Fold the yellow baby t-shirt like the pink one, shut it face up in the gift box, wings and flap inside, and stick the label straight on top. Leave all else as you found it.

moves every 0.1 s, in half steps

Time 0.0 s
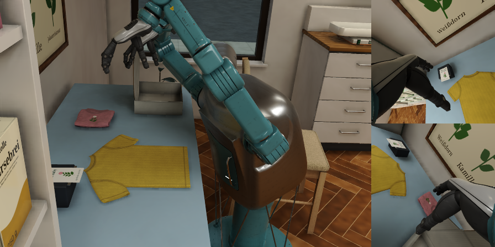C526 R458611603500600500408500460096t515488623i521606624m504606625e473612665 L457583506500600500592500540096t515512623i521394624m504394625e526583488

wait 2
L500502500
R500502500e502498504 Le502496494
Re504496506 Le502494492
Re506494508 L500500500e502492490
Re508492510 Le502490488
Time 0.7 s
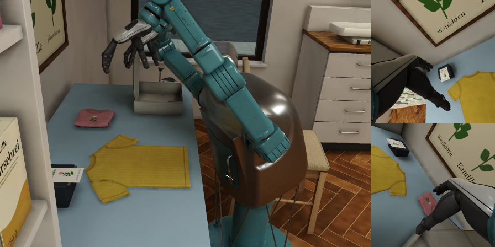C526 R458611603500600500408500460096t515488623i521606624m504606625e474611666 L457583506500600500592500540096t515512623i521394624m504394625e526582486

Re508490510 Le504488486
Re510490512 Le504486486
R498502500e512488512 L498502500e506486484
Re512486514 Le506484484
Re514484514 Le506482484
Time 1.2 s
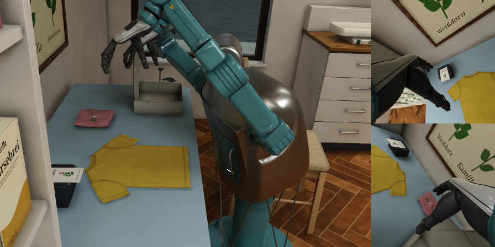C526 R458611603500600500408500460096t515488623i521606624m504606625e477608669 L457583506500600500592500540096t515512623i521394624m504394625e528579483

Re516482516 Le508480484
Re516480516 Le508480484
Re518480516 Le508478484
Re518478516 Le508478484
R500502500e520476516 Le510476486
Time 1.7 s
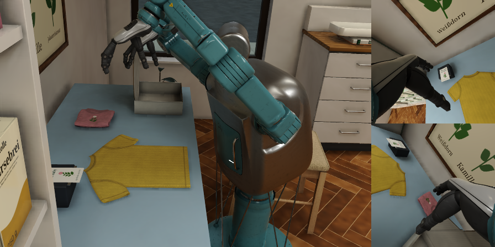C526 R458611602500600500408500460096t515488623i521606624m504606625e481603673 L457583506500600500592500540096t515512623i521394624m504394625e530573479

Re520476516 Le510476486
Re520474516 Le510476486
Re520472516 Le510474488
Re520472514 Le510474488
Re518472514 Le510474490
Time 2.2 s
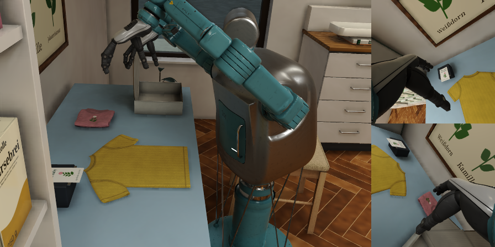C526 R458611602500600500408500460096t515488623i521606624m504606625e486596677 L457583506500600500592500540096t515512623i521394624m504394625e532566476

Re518470512 Le510474492
Re516472512 Le508476492
Re516470512 Le508476492
Re518468512 Le508474492
Re516466510 Le508472494
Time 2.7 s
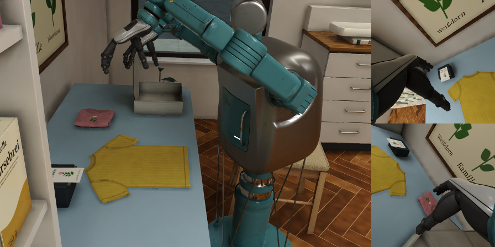C526 R458611602500600500408500460096t515488623i521606624m504606625e491588681 L457583506500600500592500540096t515512623i521394624m504394625e535559474

Re516466510 Le508472494
Re516464508 L500500500e508472494
Re514464508 Le508472496
Re512466506 Le508474496
Re510468506 Le506476496
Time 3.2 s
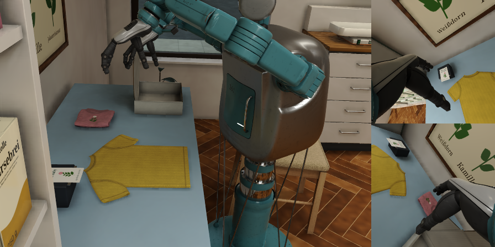C526 R458611602500600500408500460096t515488623i521606624m504606625e494578683 L457583506500600500592500540096t515512623i521394624m504394625e537552472

R500498500e510466506 Le506474498
Re510466504 L500498500e506474498
Re508468504 Le506476498
Re506472502 Le504478498
Re506474502 Le504482498
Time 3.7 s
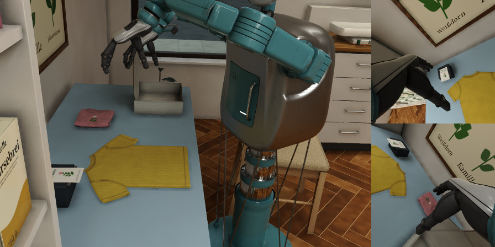C526 R458611603500600500408500460096t515488623i521606624m504606625e497570684 L457583506500600500592500540096t515512623i521394624m504394625e538546472

Re504476502 Le504484498
Re504480502 L502500500e502488500
R500498500e502482500 Le502486500
Re502486500 L500498500
hold
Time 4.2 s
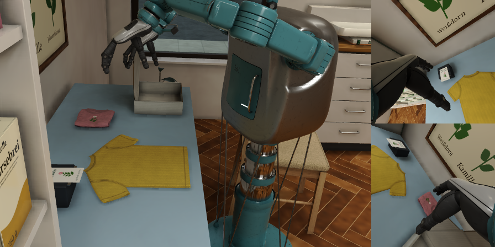C526 R458611602500600500408500460096t515488623i521606624m504606625e497565684 L457583506500600500592500540096t515512623i521394624m504394625e539542472

Re502492500 Le500494500
R500498500
hold
hold
hold
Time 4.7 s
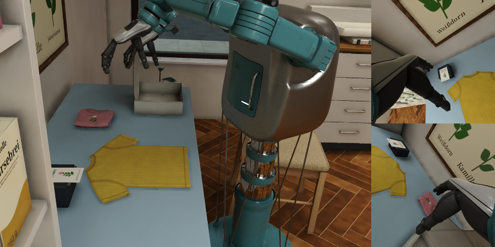C526 R458611603500600500408500460096t515488623i521606624m504606625e498564684 L457583506500600500592500540096t515512623i521394624m504394625e539541472

hold
B502505495
B507515482
B513528467
B518540453
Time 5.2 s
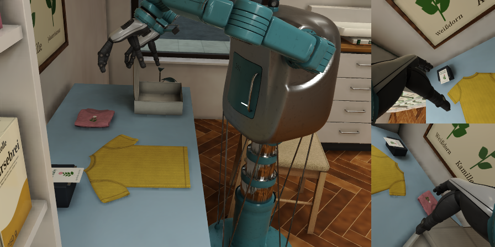C526 R459611603500600500406500465096t515488623i521606624m504606625e503564681 L454583506500600500594500535096t515512623i521394624m504394625e533541467

B522549444
B525553439
B525552438
B523548442
B520542451
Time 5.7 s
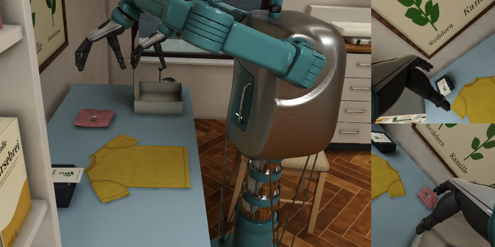C526 R465611598500600500401500486096t515488623i521606624m504606625e526564666 L439583505500600500599500514096t515512623i521394624m504394625e508541451

B515532463
B508519477
hold
hold
hold
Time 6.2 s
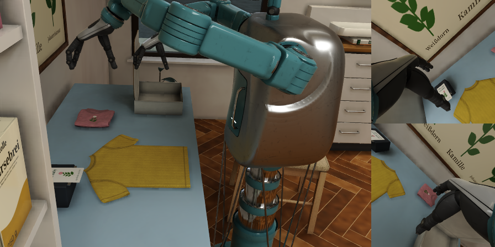C526 R468611597500600500400500494096t515488623i521606624m504606625e533564660 L434583507500600500600500506096t515512623i521394624m504394625e498541446

hold
hold
hold
hold
R504502484500494500500t500501500i500499500 L502504496500506500500t500498500i500501500m500501500
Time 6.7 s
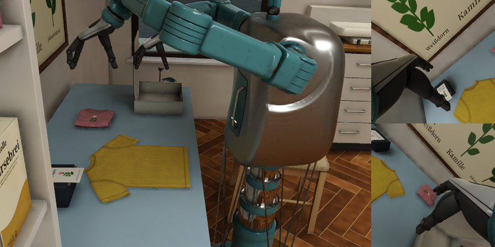C526 R468611597500600500400500494096t515488623i521606624m504606625e533564660 L434583507500600500600500506096t515512623i521394624m504394625e498541447

R511504466500488500500t500506502i500496501m500498500 L502510490500512500500t500493502i500504501m500502500
R515504454500484500500t500502501i500499501 L504516486500516500500t500495501m500504500
R515506452500482500500t500508502i500494502 L504516486500518500500t500498501m500503500
R517508448500480500500t500511502i500492502m500497500 L504518486500520500500m500503500
R517510444500478500500t500503500i500496500m500495500 L504522486500522500500t500499500i500503500m500503500
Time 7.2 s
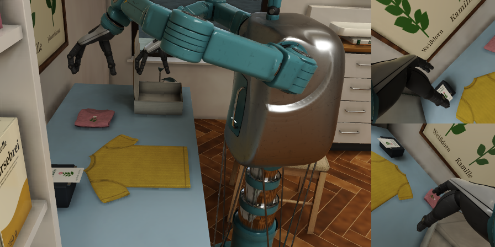C526 R471612586500600500402500480091t515496625i521598627m504604625e527563657 L435587504500600500600500492095t515508624i521398625m504398625e499545440

R517512440500476500500i500501499m500495500 L506526484500524500500t500496501i500503501m500501500
R519514438500476500500t500498499i500505498m500495500 L506528482500524500500t500489502i500507502m500503501
R521516436498474500500i500505498m500496500e459490473 L506532482500526500500t500498500i500503500m500504500
R522518434498472500500i500502498m500495500 L506534482500528500500t500492501i500506501m500504500
R522520432500472500500t500501499i500499498m500496500 L506536482500528500500t500505499i500497499m500501500
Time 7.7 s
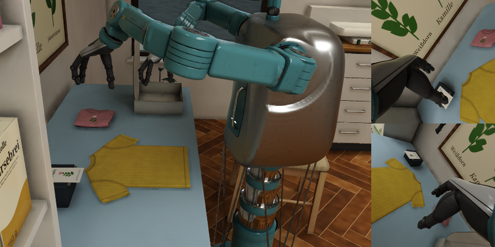C526 R476616570500600500409500458084t515497625i521596627m504597625e516561651 L436595499500600499595500469082t515501626i521405626m504402625e502551432

R524524431500472500500t500503500i500508498m500495500 L506538482500528500500t500500499i500501499m500505500e513520468
R524526431500470500500t500504500m500496500 L508544480500528500500i500500499
R524528433500470500500t500504500m500495500 L509546478500530500500t500497499i500502499
R524532431498470500500t500503500m500495500 L508550480500532498500i500504500m500505500
R524534431498468500500t500503500m500495500 L506552480502532498500t500496500m500505500
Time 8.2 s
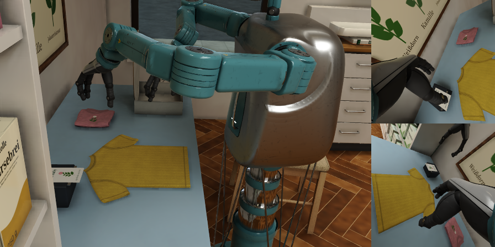C526 R482623551500600500424500435079t515502625i521603625m504590625e503564640 L438606494500600499583500444077t515499625i521406625m504408625e505559425

R524536433500468500500t500503500m500495500 L506554480500532500500t500496500i500505500m500505500
R524536433500468500500t500506500m500495500 L508554480500532500500t500495500i500504500m500505500
R522538432498468500500t500509500m500495500e463518443 L508556480500532500500i500504500m500505500
R524540435498468500500t500506500i500495501m500498500 L508558480500532500500t500496500i500505500m500505500
R523540437500468500500t500499500i500499500m500498500 L508560480500532500500t500496500m500505500
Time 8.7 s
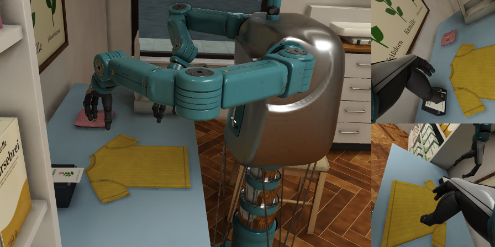C526 R488633533500600500446500416067t515510625i521601626m504583625e492569625 L440621489500600500564500423064t515494624i521413626m504416625e507569421

R523540439500468500500t500502500i500495500m500495500 L508560482500532500500t500496500i500504500m500505500
R519540440498470500500t500508500i500495499 L508560482500530500500t500496500i500505500m500505500
R519540442498470500500m500495500 L508560482500530500500t500494500i500505500m500505500
R521540444500470500500t500509500m500495500 L508558482500530500500t500496500i500505500m500504500
R519540446500472500500t500502500i501495499m500495500e485512440 L508558484500530500500t500496500i500505500m500504500e498528508
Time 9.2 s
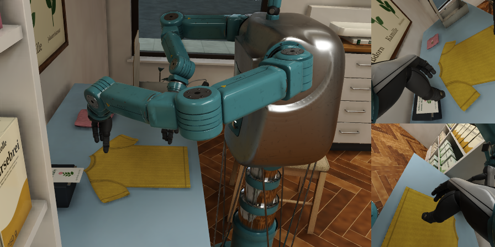C526 R493644518500600500472500404052t515517625i521591626m504576625e486575610 L443636484500600500540500408050t516487625i521420625m504423625e508579421

R519542450500476500500t500502500i501492499m500496500 L508558484498526502500t500496500i500505500
R519542452498480500500t500503500i500491500m500497500 L508560484498522502500t500496500i500504500
R517544456498482500500i500490500 L508560486500520500500t500496500
R515546458500484500500t500504500i500488500m500498500 L508560486500518500500t500493499i500505499m500503499
R513546462500484500500t500501500i500492500m500499500 L508560488500516500500t501485497i500511498m500506498
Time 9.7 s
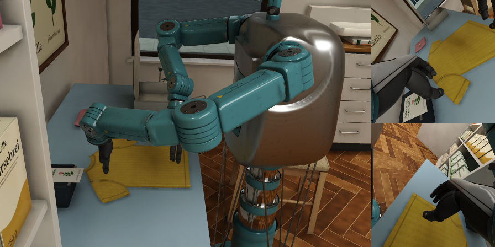C526 R498656505500600500490500400039t515521625i521578626m504572625e484581595 L445652480500600500520500402040t516481624i521426625m504426625e507588424

R515546466500486500500t500511498i500496499m500495499 L506558488500516500500t500499500i500501500m500501500
R513544468498488500500t500501500i500497500m500499500 L506556490500516500500i500497501m500498501
R513542472498488500500t500503500i500497500m500499500 L506552490500514500500t499506501m500497501
R511538476500488500500t500497500i500497500 L506548492498512500500
R509532478500490500500t500498500m500501500 L504540492498510500500
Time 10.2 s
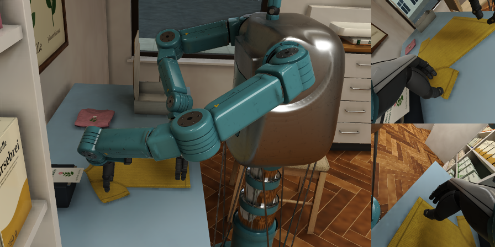C526 R501667497500600500502500400030t515525624i521571625m504569625e485587585 L446666477500600500507500400037t515479624i521427626m504427625e507596429

R504518486 L502524496
Ri500499500 L500508498
hold
hold
hold
R502504500 L500502500
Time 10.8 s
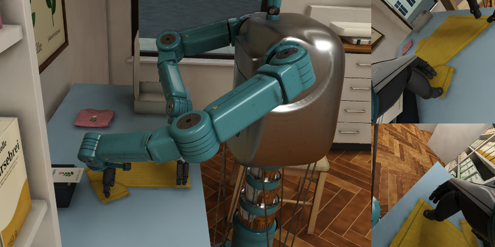C526 R501669496500600500504500400031t515524624i521570625m504570625e485588582 L447669477500600500505500400037t515479624i521427626m504427625e507597430

R504506502 L498506502
R504508502 L498508502
R504510502 L498508502
R504510502 L498510502
R502510502 L498512500e496500506
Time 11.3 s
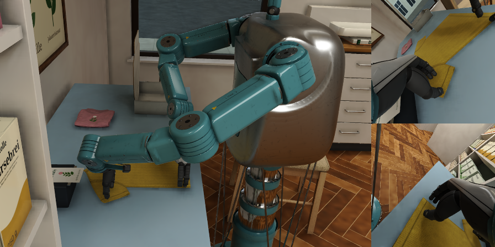C526 R502671496500600500504500400031t515524624i521570625m504570625e486590583 L446671477500600500505500400037t515479624i521427626m504427625e506598432

R502510500 L500510500
R500512500 L500508500
R500510500 L500508502
R500508500 L500508500
hold
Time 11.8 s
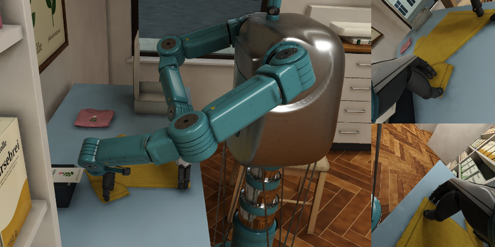C526 R503674496500600500504500400031t515524624i521570625m504570625e486592583 L446674477500600500505500400037t515479624i521427626m504427625e506599433

hold
R500504500506500500500e502502492
R500506500512500500500t500502500i500498500m500498500e502500484 L500504500t500498500i500502499m500502500
Rt500508498i500495499 Lt500492499i500506499
Rt501517496i500490498m500495499 Lt501484497i500511498m500505499
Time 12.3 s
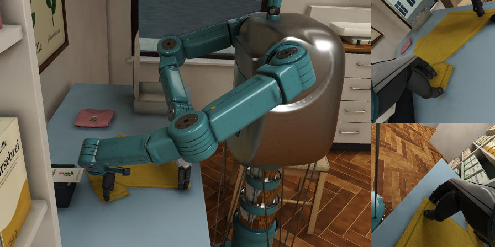C526 R503674496500600505504505400028t515526624i521569625m504569625e487592580 L446674478500600500505500400034t515478624i521429625m504428625e506599433

Rt502522494i499486496m500493498 Lt502478494i500515497m500507498
Rt502520494i499487496m500492498 Lt502479494i500514496m500508498
R500502502i500490497m500493498 L500502502t501488497m500506499
R500500502t501506498i500494499m500496499 L500500504t500497500i500503500
R500500504t500504499m500498500 L500500506t499502502i500501501
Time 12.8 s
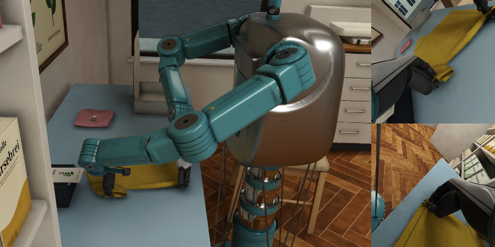C526 R503674496500600505504505400000t516543620i521558623m504560623e487592581 L446674478500600500505500400003t517457620i521442622m504437623e506599433

R500500506t500506498i500493498m500498500 L500500506m500501501
R500500508t500505499i500494499 L500500506t499503501
R498500508t500503500i500495499m500499501 L500500506t500503501i500499501
Rt500500501i500497500 L498500506t500504502m500500501
R500502502t500498501i500498500m500500501 Lt500505502i500498501
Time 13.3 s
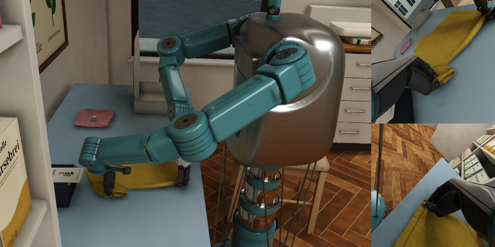C526 R502674498500600505504505400000t516543621i521557624m504559624e486592582 L446674479500600500505500400006t516462622i521443624m505439624e505599434

Rt500497501i500499500 Li500498501
Rt500496501 Lt499503501
Rt500496502i500501501 Lt499503501i500498501
Rm500501501
Rt500497501
Rm500500501
hold
Rt500498501
hold
Lt500499500i500500501
R500504502t500498501 L500502502t500496499i500503499m500501500
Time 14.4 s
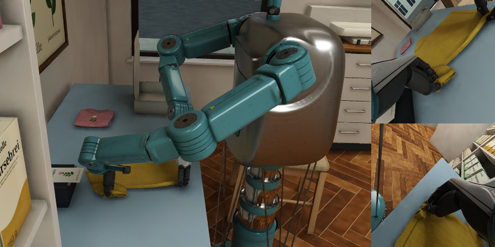C526 R503674498500600505504505400005t515538624i521557625m504559625e486592582 L446674480500600500505500400011t515466624i521441625m505439624e505599434

R500504504 L500504504t501491497i500506498m500503499
Rt500505499i500497499m500498499 L500504504t502480492i499513494m500507497
R500504504t501511496i499492497m500495498 L500502504t504471486i499518492m500511496
Rt502519492i499487495m500493497 Lt504472485i499518491
Rt504528486i499481491m500490496 L500500502i498519491
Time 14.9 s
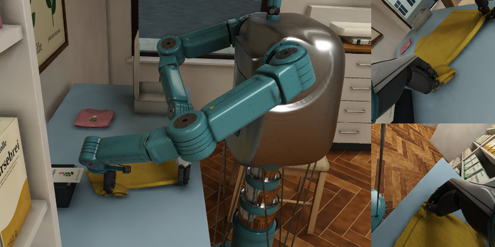C526 R503674499500600505504505400000t515542623i521556624m504556624e486592583 L446674480500600500505500400000t515458622i521445624m504446622e505599434

Rt505530483i499478489m500490495 Lt504472485i497520491m500506498
Rt505530483 Li499521490m500507497
Rt507531483i503477489m501491495 Lt504471485
Lt505470484i498522489m501508497
R500502502m501491496 Lt505470484
R500500502498500500500m501490495 L500500502i499523489
